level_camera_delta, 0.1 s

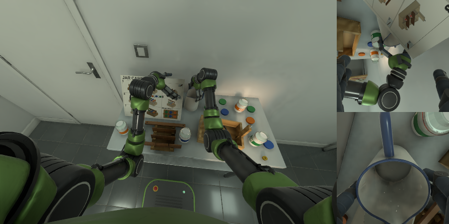R 181 657 600, 0 100 0, 42 0 -91, 91, tips 0 -55 145, 12 53 146, -12 54 146. L 27 480 506, 68 63 37, -24 -29 93, 126, tips 0 75 145, 12 -74 147, -12 -74 147. Base. Head 6 55. Camera 788, 0 82 57, 100 0 0

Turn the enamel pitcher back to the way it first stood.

R500500500500500500484t500508500i500496500m500496500 L500500500 B500500500
